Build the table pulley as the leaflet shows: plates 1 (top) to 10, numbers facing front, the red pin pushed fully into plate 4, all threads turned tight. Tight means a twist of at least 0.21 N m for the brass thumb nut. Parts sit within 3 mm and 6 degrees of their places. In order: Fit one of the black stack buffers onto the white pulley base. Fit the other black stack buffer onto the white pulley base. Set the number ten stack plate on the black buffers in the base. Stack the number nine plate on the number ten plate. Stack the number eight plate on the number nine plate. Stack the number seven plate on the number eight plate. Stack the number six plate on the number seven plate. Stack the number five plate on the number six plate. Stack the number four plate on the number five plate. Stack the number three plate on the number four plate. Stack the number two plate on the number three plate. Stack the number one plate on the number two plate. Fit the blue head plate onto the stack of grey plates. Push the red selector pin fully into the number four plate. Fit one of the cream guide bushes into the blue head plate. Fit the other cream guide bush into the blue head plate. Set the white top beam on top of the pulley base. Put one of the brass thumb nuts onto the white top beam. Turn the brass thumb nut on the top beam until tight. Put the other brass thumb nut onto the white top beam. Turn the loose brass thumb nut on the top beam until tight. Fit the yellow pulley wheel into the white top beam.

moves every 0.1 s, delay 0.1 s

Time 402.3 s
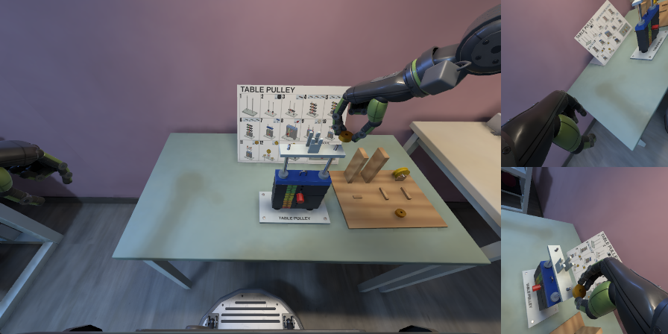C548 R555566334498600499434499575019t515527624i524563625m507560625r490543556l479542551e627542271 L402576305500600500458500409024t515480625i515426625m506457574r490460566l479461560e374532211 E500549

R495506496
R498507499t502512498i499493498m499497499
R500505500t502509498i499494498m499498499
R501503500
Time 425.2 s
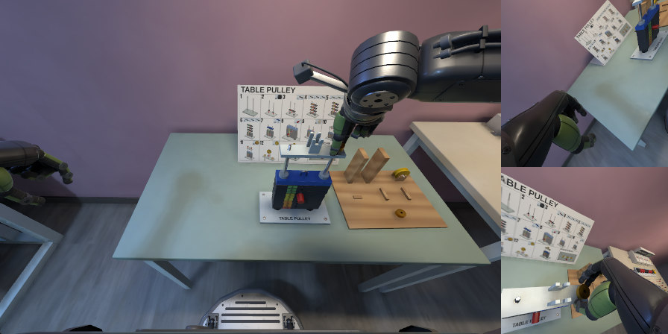C548 R552572332501600498538502593032t515522624i524569625m506570625r490540560l478539555e616519278 L402576305501600500458500409024t515480625i515426625m506457574r490460566l479461560e374532211 E500549

R500499499500447501500i500501500r500499503l501500502
R501499500501450501500r500500502
R501499501501455501500t500506500i500495500m500495500r500500503l501500504e515520483
R501499501500463501500
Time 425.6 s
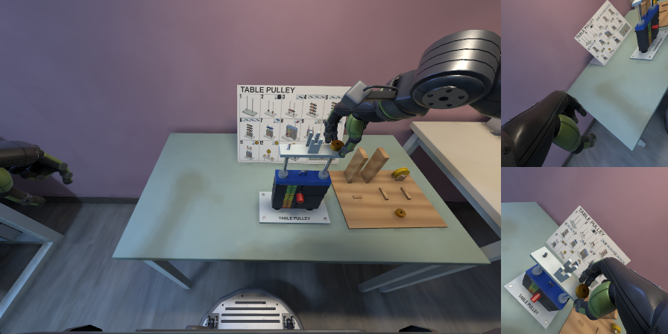C548 R551572332501600499463502593032t515523625i524570625m506570625r491540564l479539557e626530268 L402576305500600500458500409024t515480625i515426625m506457574r490460566l479461560e374532211 E500549

R501499501500475501500t500505500i500495500m500495500
R500499501500497500500t500503499i500499499m500499499
R500500500500519500500t501513496i499495498m500495497r500501498l500500498
R500500500500534500500t502523492i498491497m500491496r500500497
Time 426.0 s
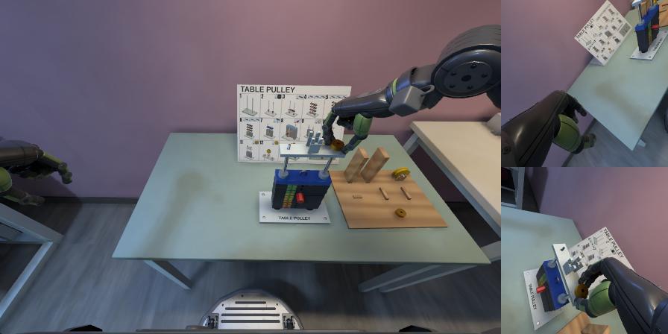C548 R551572332501600498444502583024t515527625i524566625m506565625r491540566l479539560e626531268 L401576305500600500458500409024t515480625i515426625m506457574r490460566l479461560e374532211 E500549

R500500500500542500500t503527490i498488496m499489495l500500497e488479511
R499499501500548499500t504527490i498487496m499489496r500500497l501500497
R499499501500551499500i498486496m499488496r500500497
R500499502501553499500t506526490l501500498e463468530
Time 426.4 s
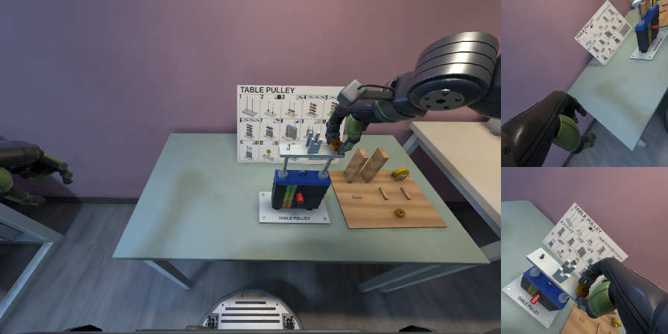C548 R551573332501600498505502600019t513530624i523565625m506564624r491540562l479539556e618522276 L402576305500600500458500409024t515480625i515426625m506457574r490460566l479461560e374532211 E500549

R500499501500554499500t506524491i499488496m500490496r500500498l500500498
R500499501500548499500t503512497i499495499m500496499r500500499l500500499e459475527
R500500501500537499500t499500500i500501500m500501500r500500501l500500501
R501499501500517499500t500498500i499503500m500503500
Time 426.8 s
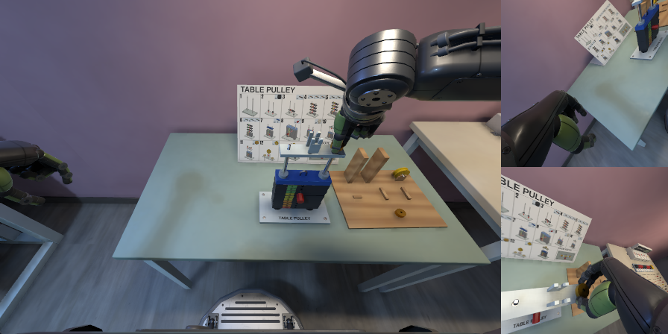C548 R552572332501600499570500572020t512529624i524565625m505564625r491540560l479539554e603511286 L402576305500600500458500409024t515480625i515426625m506457574r490460566l479461560e374532211 E500549

R501500501500492500500t501496500i500505500m500504500
R501500500500470501500
R502500499500455501500t501498500i500501500e536519474
R502499499500448500500t500498500r500500501l500500501
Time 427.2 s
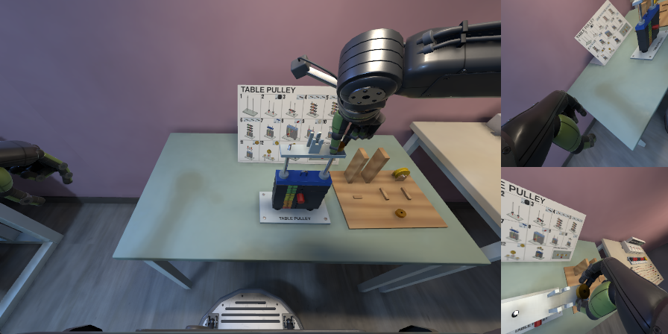C548 R551572332500600499553501585029t513525624i523569625m505568625r491540562l479539556e612516280 L402576305501600500458500409024t515480625i515426625m506457574r490460566l479461560e374532211 E500549

R501499499500447500500t501499500i500499500m500501500r500500502l500500502
R501499500500448500500t501499500i500501500
R501500501500451501500m501501500r499500502l500500502e523526477
R501499501500455501500t502504500i500497500m501496500r499501503l500500502
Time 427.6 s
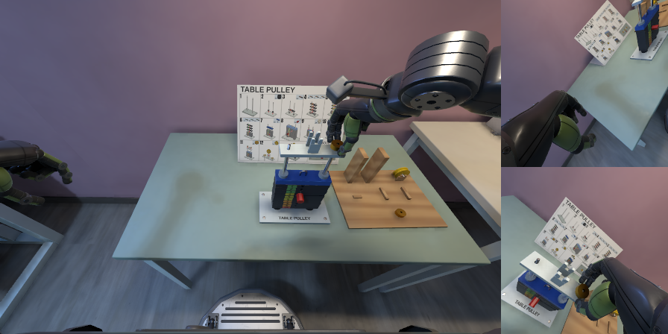C548 R551572332502600498479502598030t514524624i523569625m505569625r491540564l479539558e624528270 L402576305500600500458500409024t515480625i515426625m506457574r490460566l479461560e374532211 E500549

R501499500501463501500
R501499500501474501500
R500500501500497500500t500498500i500496500m500497500
R500500501500519500500t500504500i500499500
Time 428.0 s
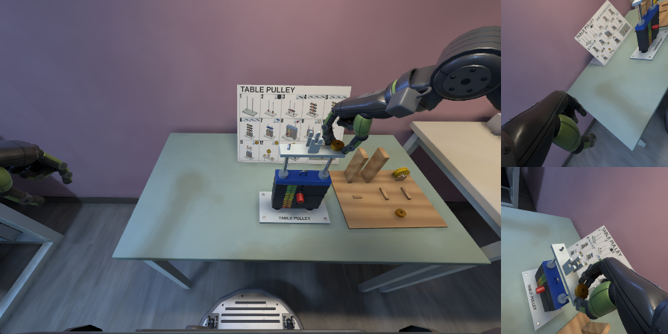C548 R551572332501600499438501579024t515526624i523566625m506565625r490540566l479539559e626532267 L402576305500600500458500409024t515480625i515426625m506457574r490460566l479461560e374532211 E500549

R500500500500534500500t501512497i500496499m500496498r500500497l500500498e493484504
R500500499500543500500t502514497m500496498
R499500500500548500500t503515496i499495498m500495497r500500497l501500497
R499500501500551499500t503516496i499493498m499493497r500500497e470469527
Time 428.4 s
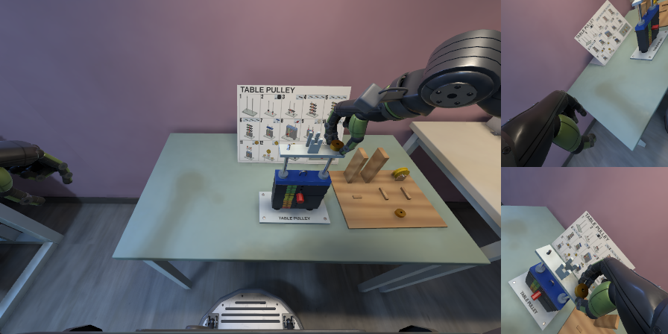C548 R552572332500600499486501599022t514528624i524565625m506564625r490540564l479540558e621524272 L401576305500600500458500409024t515480625i515426625m506457574r490460566l479461560e374532211 E500549

R499500501500553499500t504519494i499492497m499491496l501501498
R499499501500555499500t504522493i499491497l500500498e456468532
R499499501500548499500t502510498i499496499m500496499l500500499
R500499502500537499500t500499500i500501500m501500500r500500501l500499501
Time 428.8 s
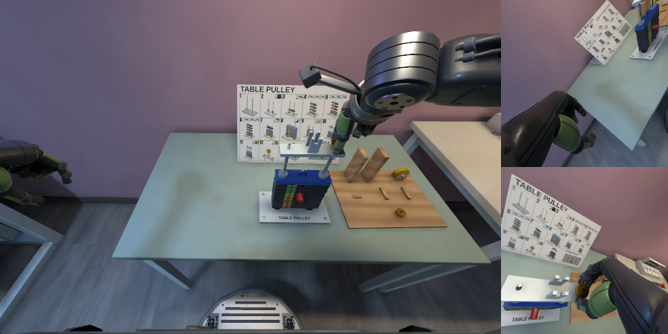C548 R552572332500600499559501580020t513528624i524564624m506564624r490540561l479540555e606512284 L402576305500600500458500409024t515480625i515426625m506457574r490460566l479461560e374532211 E500549

R500499502500516500500t501497500i500503500m501502500
R500500501500492500500t501497500i500503500m500503500
R501500500499470500500e523509485
R502500499500455500500
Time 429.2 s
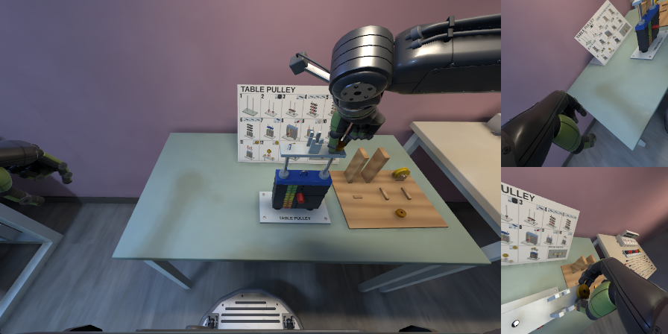C548 R551572332501600499567500574027t514525624i523567624m506567624r490540562l479539556e607513284 L402576305501600500458500409024t515480625i515426625m506457574r490460566l479461560e374532211 E500549

R502499499500448500500
R502499499500446500500i500501500m500501500r500500501l500500501e538531469
R501499500500448501500t501499500i500502500m500502500r500500502l500500502
R501500500500452501500
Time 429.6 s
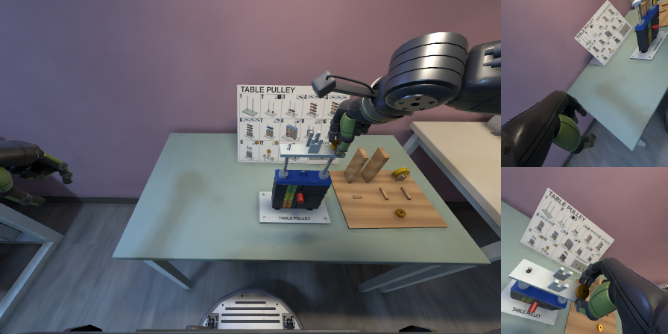C548 R551572332502600498497502600028t514524624i523568625m506568625r490540563l479539557e622525272 L402576305500600500458500409024t515480625i515426625m506457574r490460566l479461560e374532211 E500549

R501500501500455501500t501504501i500498501m500497501r500500503l500500502
R501499501500462501500i500498501e509514491
R501499501501472501500t501505500i500497500
R500499500501485501500t500502500i500498500
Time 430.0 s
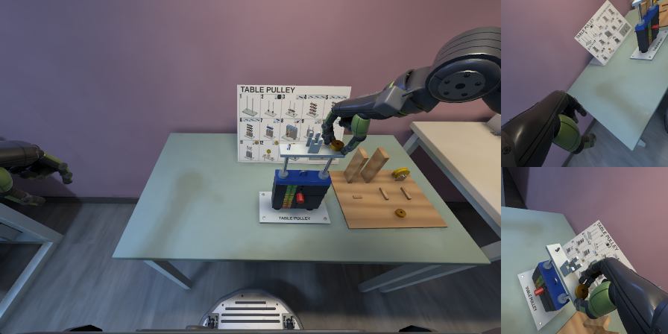C548 R551572332501600499441502580025t515526625i523567625m506566626r490540566l478539559e626532268 L402576305500600500458500409024t515480625i515426625m506457574r490460566l479461560e374532211 E500549

R500500500500495500500t500509498i500497500m500497499r500500499l501500500
Rt501517495i499494498m500494497r500500497l501500498
Rt501518495i499494498m500493497
R501500501500502500500t501519494i499494498m500493497r500500497l501500497
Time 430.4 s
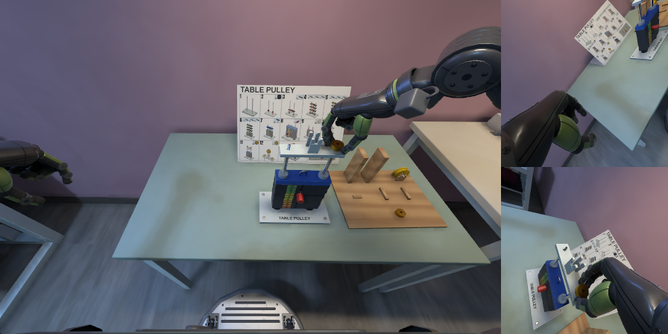C548 R551572332501600499434501575021t516528625i523564625m506564625r490540564l479539558e626533268 L402576305500600500458500409024t515480625i515426625m506457574r490460566l479461560e374532211 E500549

R500499501500512500500t501520494i499493498m500492497r500500497
R500499501500524500500t501521493r500500497l501500498
R500500501500536500500r500500497l500500498e492484505
R500500501500543499500t501520494r500500497l500500498
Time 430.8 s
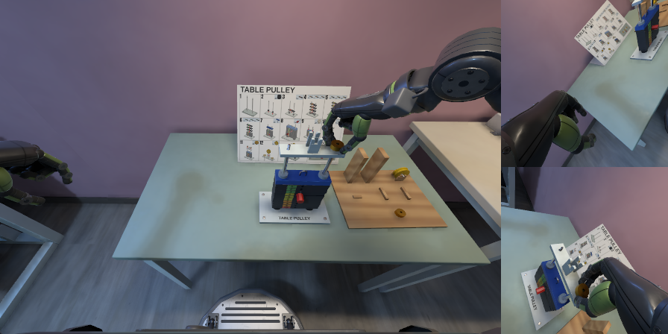C548 R551572332500600499454501589020t516529624i523564625m506564625r490540561l479539555e625529268 L402576305500600500458500409024t515480625i515426625m506457574r490460566l479461560e374532211 E500549

R500500501500548499500t501519494l500500498
R500500502500551500500t501518494r500501497l500501498e471469526
R500500502500553500500i499494498l500501498
R501500501500555499500t502517495
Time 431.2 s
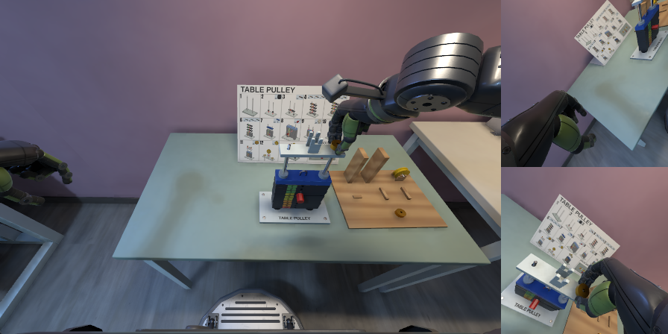C548 R551572332500600499524501597020t515529624i523564625m506565625r490540558l479540553e614517278 L402576305500600500458500409024t515480625i515426625m506457574r490460566l479461560e374532211 E500549

R501500501500548499500t501508498i500498500m500496499r500500501e459476527
R501500501500537499500t501500500i500501500m500501500r500499501l500499501
R501500500500516499500t501498500i500503500m500502500
R501500500499492499500t501496500i500505500m500504500
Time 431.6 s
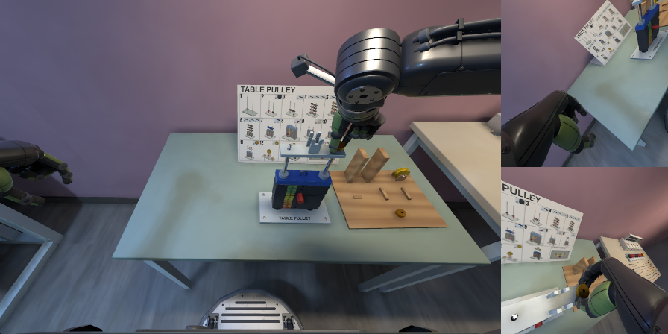C548 R552572332500600500574500567022t514528624i523564625m506565625r491540558l479540552e603511286 L402576305500600500458500409024t515480625i515426625m506457574r490460566l479461560e374532211 E500549

R502500500499470500500
R502500500499455501500i500501500e537520475
R501500499500447501500t500498500i500500501m500501500r500500502l501500502
R501499499501446501500i500499500
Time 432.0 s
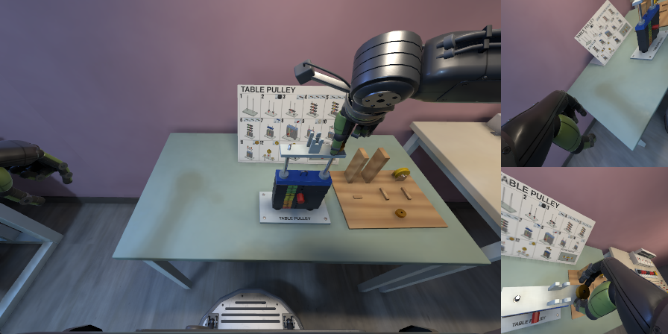C548 R552572332501600498537502593030t515524624i523568625m506569625r491540558l478539553e616518277 L402576305500600500458500409024t515480625i515426625m506457574r490460566l479461560e374532211 E500549

R501499499500448500500i500501500m500501500r500500503e531530472
R501499500500451500500r500501503l500500502
R501499501500455501500t500505500i500497500m500495500r499501506l500500505
R501499501501463501500m500495500
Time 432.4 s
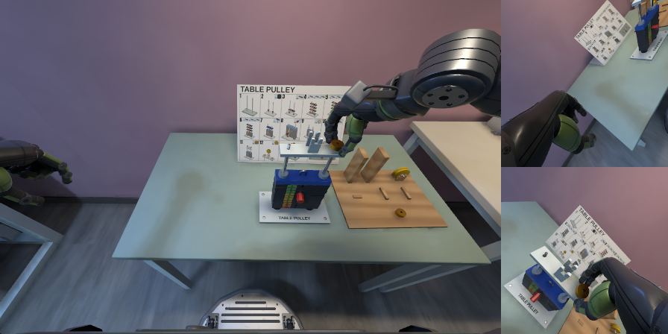C548 R551572332502600498463502593031t515523624i523569625m506570625r491540562l479539556e625530268 L402576305500600500458500409024t515480625i515426625m506457574r490460566l479461560e374532211 E500549

R501500501501475501500t500505500m500495500e504507496
R500500500500497501500t500501500m500499500r500500501
R500500500500519500500t501512497i500496499m500495498r500500499l500500499
R500500500500534499500t502523493i499491498m499491496r500500497l500500497
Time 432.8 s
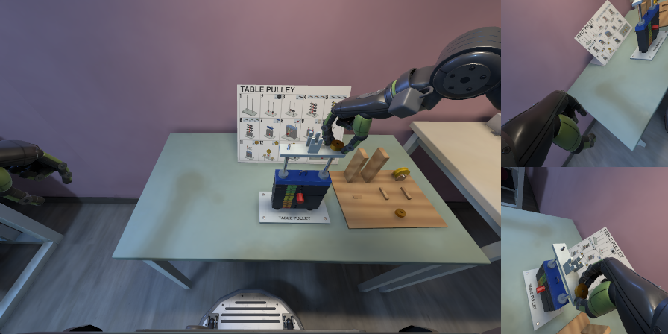C548 R551572332500600499444501583024t515526625i523566625m506565625r490541566l479539560e626531267 L402576305500600500458500409024t515480625i515426625m506457574r490460566l479461560e374532211 E500549

R500500500500542500500t503528489i498488496m499488494l501500497
R499499500500547500500t504526490m499489495r500500497e480472518
R499499501500551499500t505525491i498487496m500489496r500500497l501501498
R500499502500553499500t505523492l501501498
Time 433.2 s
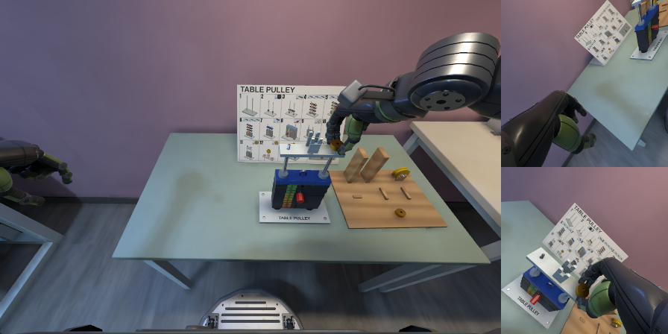C548 R551573332500600498504502600019t513530624i523565625m506563624r490540563l479539557e618520275 L401576305500600500458500409024t515480625i515426625m506457574r490460566l479461560e374532211 E500549

R500499502500555499500t505522493i499488497m500490497l500500498e456469532
R500499501500549499500t503511497i499495498m500495498l500499500
R500499501500538499500t500501500i500501500m500501500r500500501l500499501
R500500501500516499500t500498500i499503500m500502500
